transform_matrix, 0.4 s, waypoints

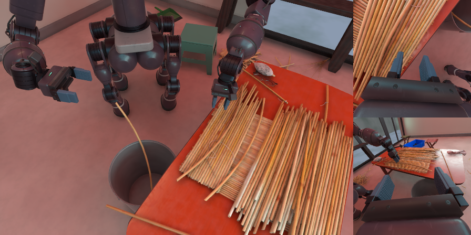R 616 -173 313, 32 94 -10, 95 -31 5, 94. L 602 325 108, 26 -18 -95, -33 -94 9, 40. Camera 1142 34 767, -60 12 -79, 18 98 1
right matrix: -0.012 0.948 0.317 0.616 0.111 -0.313 0.943 -0.173 0.994 0.047 -0.102 0.313; gripper: 0.094
left matrix: 0.908 -0.327 0.260 0.602 -0.288 -0.941 -0.178 0.325 0.303 0.087 -0.949 0.108; gripper: 0.040

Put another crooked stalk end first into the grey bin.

right matrix: -0.012 0.948 0.317 0.616 0.112 -0.314 0.943 -0.173 0.994 0.047 -0.102 0.313
left matrix: 0.683 -0.594 0.425 0.578 -0.502 -0.804 -0.318 0.435 0.531 0.004 -0.847 0.080
